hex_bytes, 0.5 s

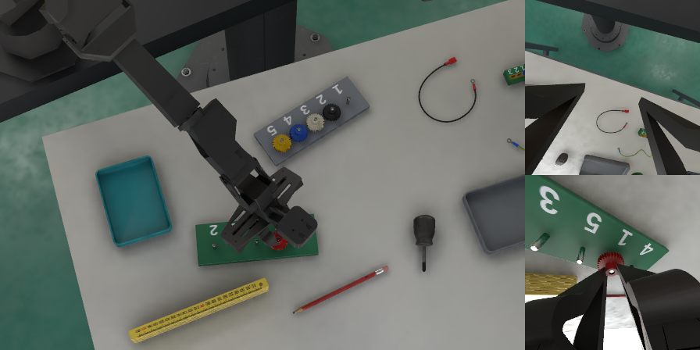R 9 1377 389, 29 93 -24, 66 -1 75, 13. L 206 1244 799, -1 100 5, 93 -1 38, 66. Camera 1416, -1 94 34, 100 1 0

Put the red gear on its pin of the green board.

8197FF8417FF7F9803F45800800800800800800000
